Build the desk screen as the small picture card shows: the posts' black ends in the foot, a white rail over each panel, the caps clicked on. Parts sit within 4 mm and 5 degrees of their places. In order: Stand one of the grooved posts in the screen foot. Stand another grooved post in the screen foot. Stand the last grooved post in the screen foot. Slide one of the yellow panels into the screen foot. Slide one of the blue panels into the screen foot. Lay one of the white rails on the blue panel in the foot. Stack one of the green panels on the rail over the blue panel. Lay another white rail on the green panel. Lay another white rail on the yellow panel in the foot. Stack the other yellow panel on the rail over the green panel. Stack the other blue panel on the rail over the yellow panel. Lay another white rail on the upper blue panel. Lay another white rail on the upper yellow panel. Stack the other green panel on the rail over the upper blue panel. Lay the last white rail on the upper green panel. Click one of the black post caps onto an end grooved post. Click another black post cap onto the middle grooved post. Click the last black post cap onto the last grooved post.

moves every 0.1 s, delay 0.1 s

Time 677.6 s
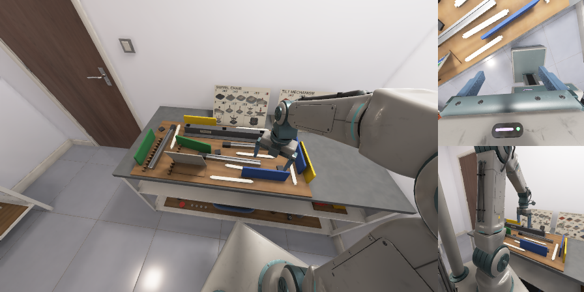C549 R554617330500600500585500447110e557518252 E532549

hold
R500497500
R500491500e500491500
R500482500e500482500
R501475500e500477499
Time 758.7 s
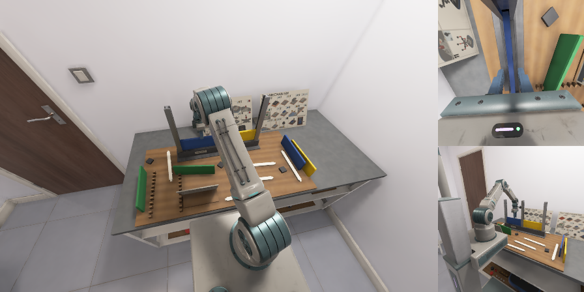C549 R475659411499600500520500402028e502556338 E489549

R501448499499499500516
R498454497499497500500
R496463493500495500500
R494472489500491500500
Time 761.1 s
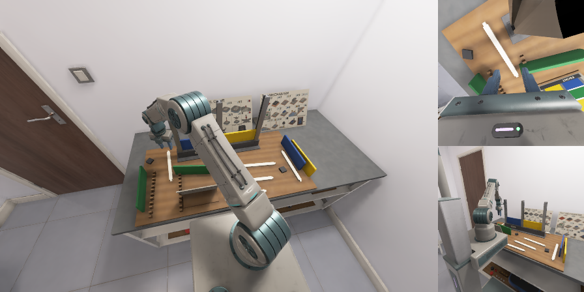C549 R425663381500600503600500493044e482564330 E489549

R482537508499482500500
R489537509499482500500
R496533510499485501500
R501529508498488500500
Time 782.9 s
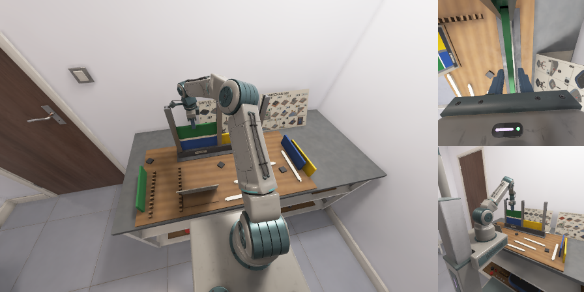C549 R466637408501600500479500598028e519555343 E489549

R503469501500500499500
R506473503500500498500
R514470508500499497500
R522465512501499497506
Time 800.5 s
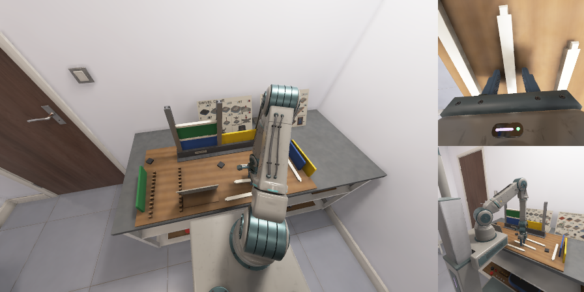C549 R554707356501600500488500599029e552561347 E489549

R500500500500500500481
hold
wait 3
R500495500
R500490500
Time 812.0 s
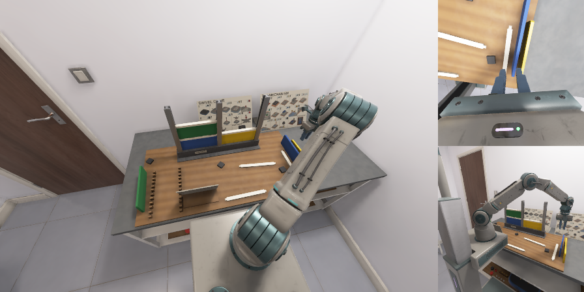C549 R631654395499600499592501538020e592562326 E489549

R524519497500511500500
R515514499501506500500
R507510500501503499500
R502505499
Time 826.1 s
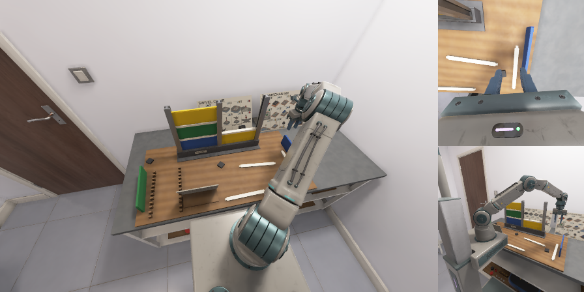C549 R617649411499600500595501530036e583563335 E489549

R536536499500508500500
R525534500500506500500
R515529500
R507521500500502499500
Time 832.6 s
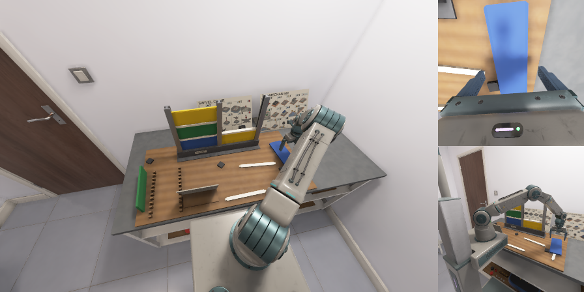C549 R619686404500600499595500531109e589577339 E489549

R500537500
R500534500
R500528499
R499522500
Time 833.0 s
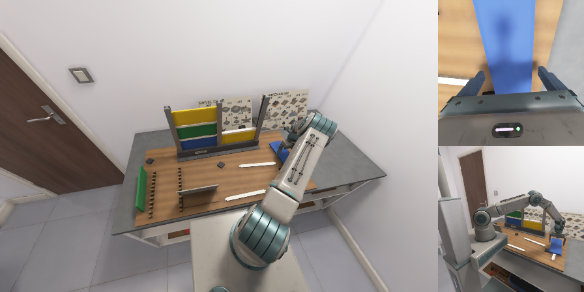C549 R619700404500600499595500531109e590587342 E489549

R499515500
R500509500
hold
R500501500
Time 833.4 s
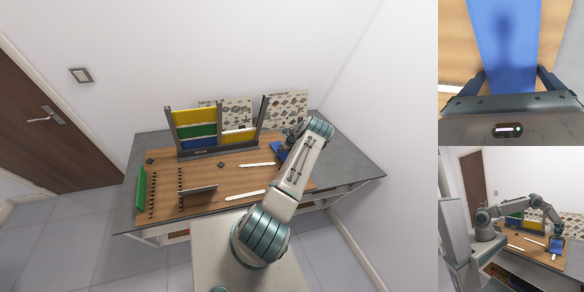C549 R619705404500600499595500531109e591590343 E489549

hold
R500500500500500501460
R500500500500500501460
R500500500500501500460
R500500500500500500490
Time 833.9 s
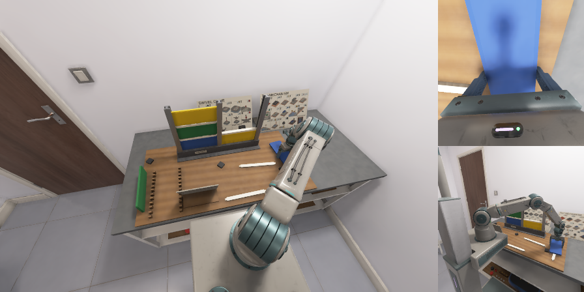C549 R619705404500600499595500531094e591591343 E489549

R500500500500500500490
R500500500500500500490
hold
hold
hold
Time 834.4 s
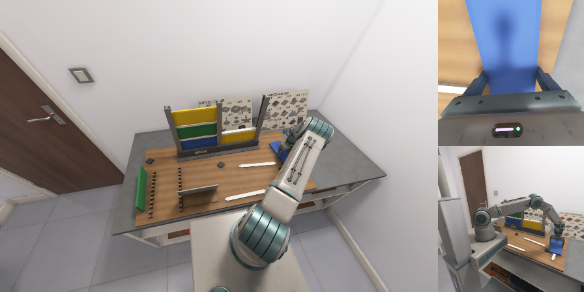C549 R619705404500600499595500531094e591591343 E489549

hold
R500496499
R500491499
R500481500
R499474500501499499500
R499468499501496497500
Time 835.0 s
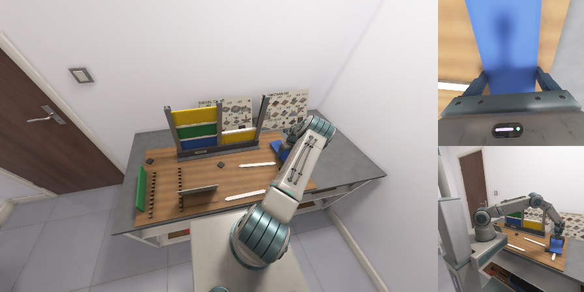C549 R618700404500600500595500531094e590585341 E489549

R497467497502492494500
R495464497503488492500
R493462497504486490500
R493460497505485490500
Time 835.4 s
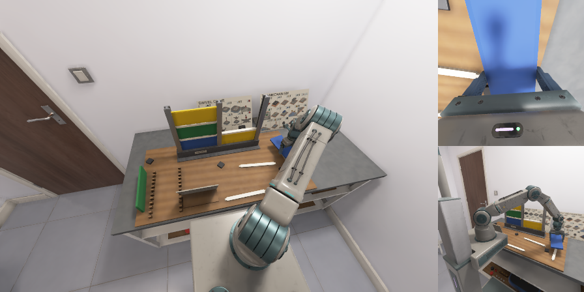C549 R617686403509600504590490543094e585570338 E489549

R492461496506485490500
R491461496507485490500
R490461497507485490500
R489460498507486491500
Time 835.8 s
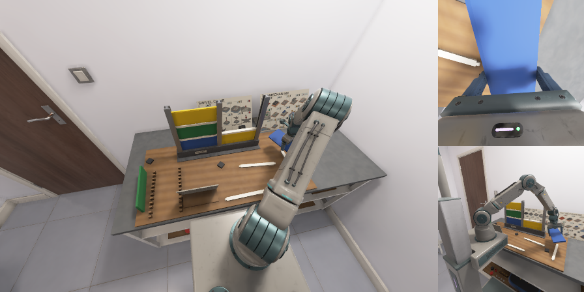C549 R614670402521596517576473559094e576553331 E489549

R488460498508486492500
R485459498508485492500
R483459498509485492500
R481458499510486492500
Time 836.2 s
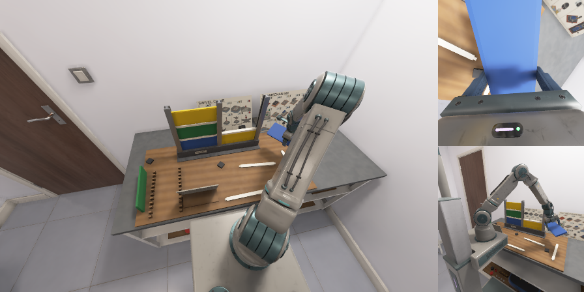C549 R608654401527590533558457569094e567539321 E489549

R479457499511487492500
R476455501511486493500
R474454502511486493500
R473453504512487494500
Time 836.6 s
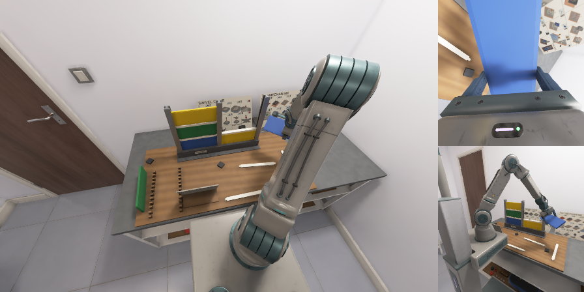C549 R600636400528581552539441571094e558528308 E489549

R471453506513487495500
R471452509514487495500
R471452511514488495500
R469455513514488496500
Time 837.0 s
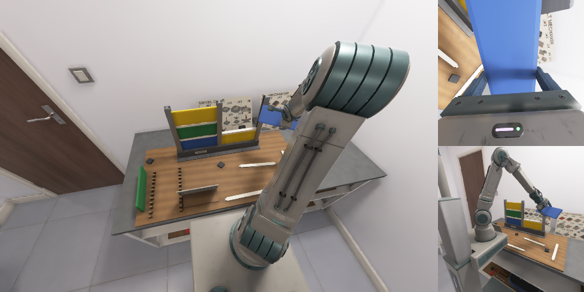C549 R588616403523567571521426564094e550522296 E489549

R467457514515488497500
R467461515515488497500
R466464517515489497500
R464469519516489498500
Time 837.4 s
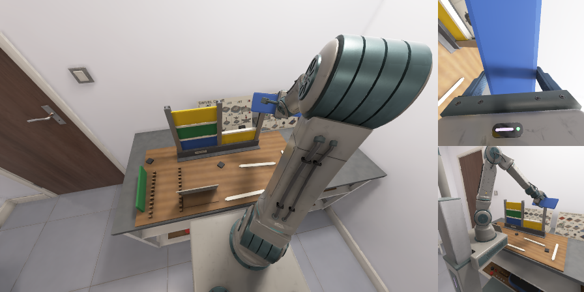C549 R574599409512550586507413549094e545519290 E489549

R463473519516489499500
R462478519516489500500
R460482519516489500500
R459487520516489501500
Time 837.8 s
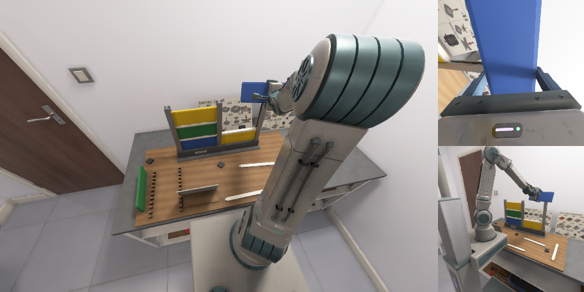C549 R558588417498529596500404529094e544520292 E489549

R460491519516490501500
R464496517514491502500
R468500514512492502500
R476504511509494502500
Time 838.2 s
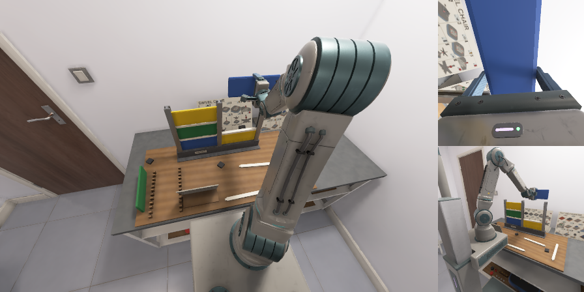C549 R543586424484508598499400509094e544523302 E489549

R484507508507496501500
R492509504
R497509501501499500500
R499505499
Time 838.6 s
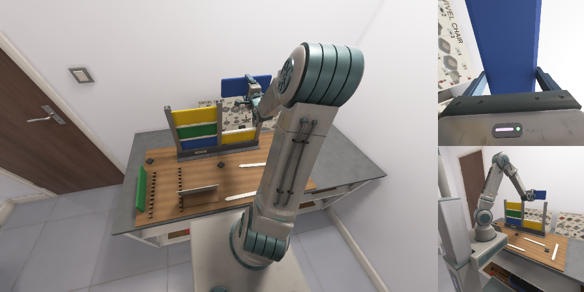C549 R537589427480500598501400500094e545526308 E489549

R500502499
hold
hold
R500502500
R499505501
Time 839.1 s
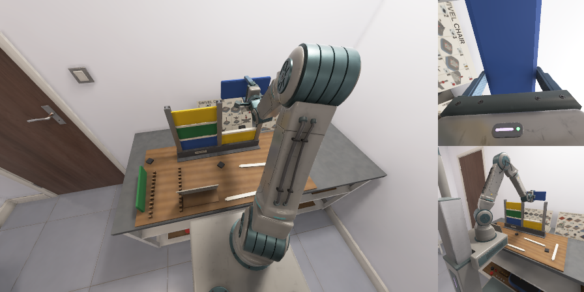C549 R537590427479501598500400501094e545526309 E489549

R499508501
R499509500
R500509499
R500509499
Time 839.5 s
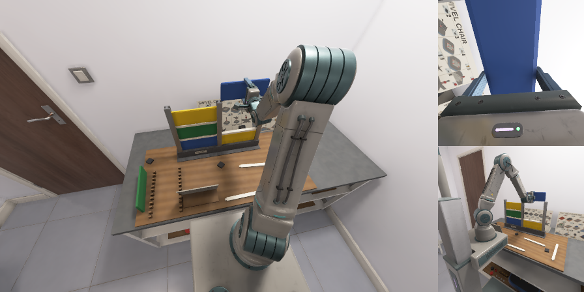C549 R536593427479501598500400501094e546528311 E489549

R500508500
R500506500
R500502500
hold
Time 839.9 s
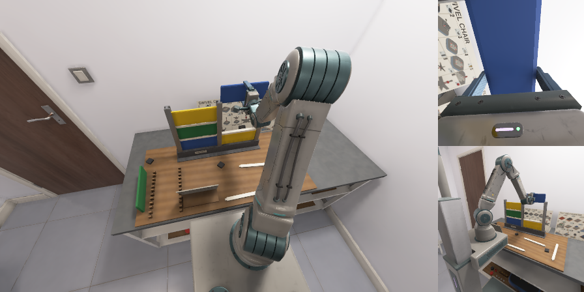C549 R536596427479501598500400501094e546529313 E489549

hold
R500504500
R500509500
R500519500
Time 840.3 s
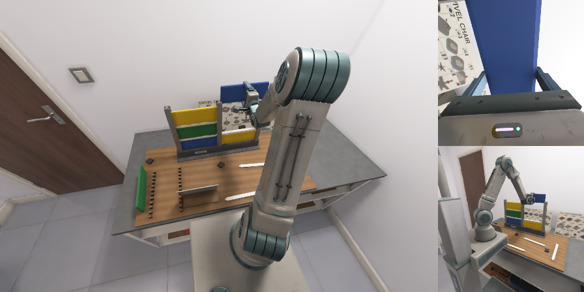C549 R536597427479501598500400501094e546529315 E489549

R500528500
R500538500
R500545500
R500549500
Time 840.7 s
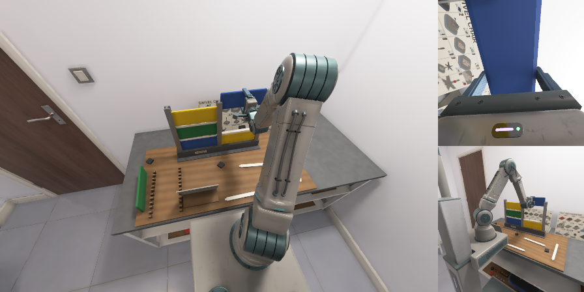C549 R536610427479501598500400501094e548537325 E489549

R500550500
R500548500
R500546500
R500541500
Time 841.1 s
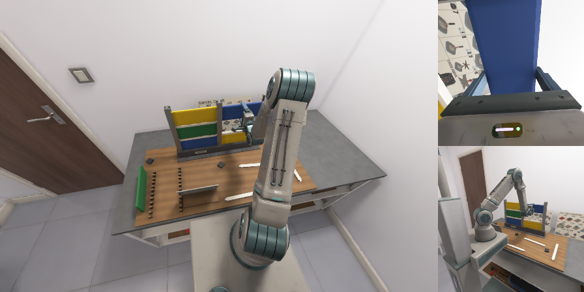C549 R536630427479501598500400501094e551550339 E489549

R500535500
R500527500
R500521499
R500514499
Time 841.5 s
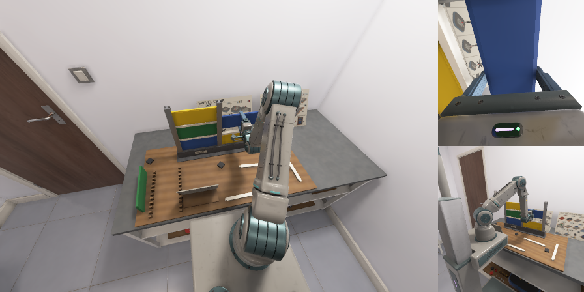C549 R536644427479501598500400501094e551560346 E489549

R500509500
hold
hold
hold
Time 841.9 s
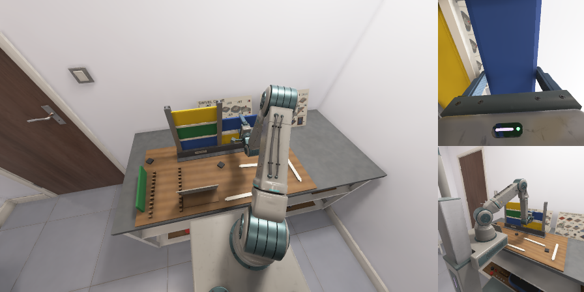C549 R536648427479501598500400501094e552562348 E489549

R500500500500500500510
R500500500500500500507
R500500499
R501499497
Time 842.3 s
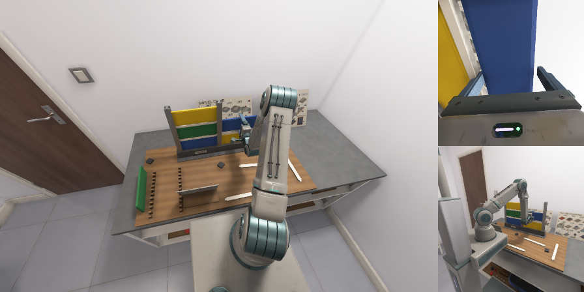C549 R536648427479501598500400501102e552562348 E489549

R501499494
R502499492
R502500491
R502499491
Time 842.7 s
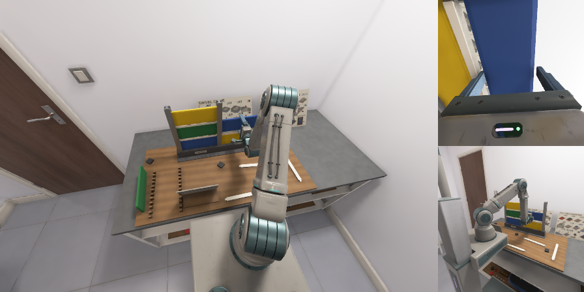C549 R537648425479501598500400501102e552562347 E489549

R502499490
R503499488e506497497
R503500485
R504501485498500499500
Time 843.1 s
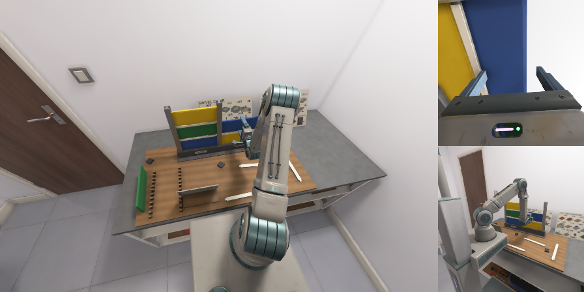C549 R538647420479501598500400501101e554561347 E489549

R503501486496501499500
R503502488493502499500
R503505490489503498460
R505506491486505497460
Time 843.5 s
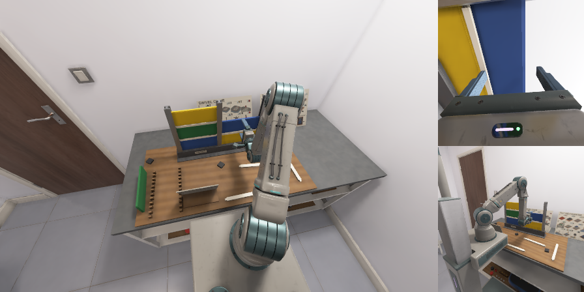C549 R539648415481508598498400508101e553556343 E489549

R505507490483505497460
R506508490481505498472
R507509490481505498500
R508510489481505498500
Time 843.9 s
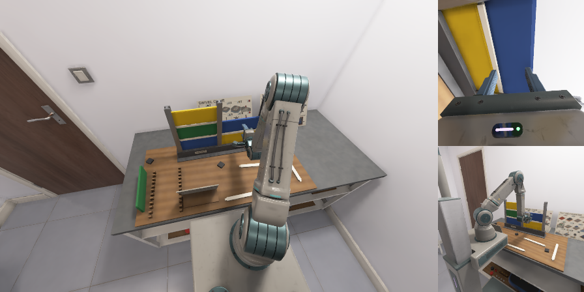C549 R542651411489532594496405532044e549546336 E489549

R508511489481504498500
R509511488481503499500
R510512488481503499500
R511514487480502499500
